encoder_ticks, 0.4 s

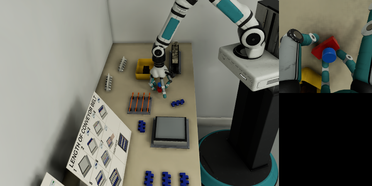R joints 26 38 116 0 26 -1, 476 -200 25, 0 0 -100, 91 -42 0, 54, tips 0 -35 146, 111 -36 131, 21 28 147, -21 28 147, -112 -36 129. Torso joints 764. Base. Camera 942 1064 1056, -20 -75 -62, -95 31 -6
2341,2483,3367,2051,2340,2033,54,0,-35,146,111,-36,131,21,28,147,-21,28,147,-112,-36,129,764,0,0,2048

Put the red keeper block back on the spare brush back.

2341,2483,3368,2051,2340,2033,26,0,-21,146,113,-37,129,12,16,147,-11,15,147,-113,-36,129,764,0,0,2048
